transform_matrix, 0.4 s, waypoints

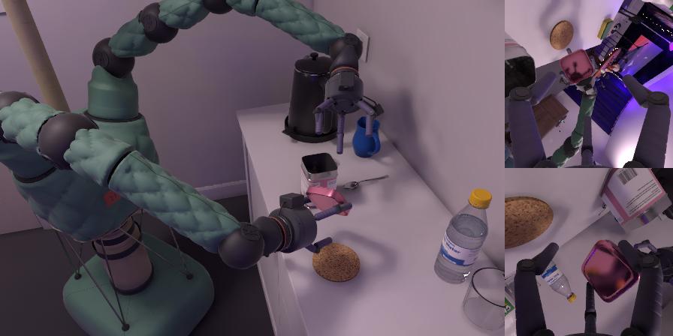R 783 66 101, 25 90 -37, -94 32 14, 95. L 753 176 208, 36 -81 -46, 89 16 42, 102. Camera 1000 -475 687, -47 63 -62, 83 56 -6
right matrix: -0.237 -0.939 0.249 0.783 -0.310 0.316 0.897 0.066 -0.921 0.136 -0.366 0.101; gripper: 0.095
left matrix: 0.268 0.892 0.363 0.753 0.568 0.158 -0.808 0.176 -0.778 0.423 -0.465 0.208; gripper: 0.102

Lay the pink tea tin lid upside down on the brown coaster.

right matrix: -0.043 -0.971 0.237 0.793 -0.588 0.216 0.780 0.060 -0.808 -0.106 -0.580 0.101; gripper: 0.085
left matrix: 0.266 0.895 0.358 0.747 0.567 0.155 -0.809 0.190 -0.780 0.418 -0.466 0.216
